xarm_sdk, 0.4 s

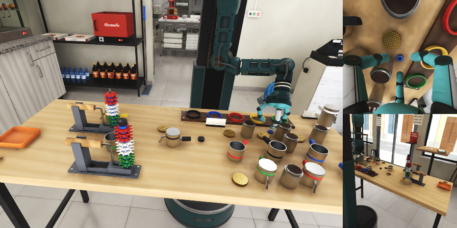R 249 219 51, 1 0 -100, -97 24 -1, 54, tips 0 -34 143, 31 18 145, -31 18 146. Base. Camera 1001 -203 521, -86 -2 -51, -4 100 3
arm.set_servo_cartesian([248.6, 219.1, 51.2, -179.5, -0.2, -103.9])
arm.set_gripper_position(309)
arm.move_thumb(0.0, -34.1, 143.1)
arm.move_index(30.9, 17.8, 145.0)
arm.move_middle(-31.0, 17.9, 145.9)
base.move(0.0, 0.0, 0.0)

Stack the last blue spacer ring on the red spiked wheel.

arm.set_servo_cartesian([244.2, 226.0, 33.5, -180.0, -0.1, -105.1])
arm.set_gripper_position(285)
arm.move_thumb(0.0, -32.7, 140.3)
arm.move_index(26.9, 15.4, 139.1)
arm.move_middle(-27.3, 15.6, 140.0)
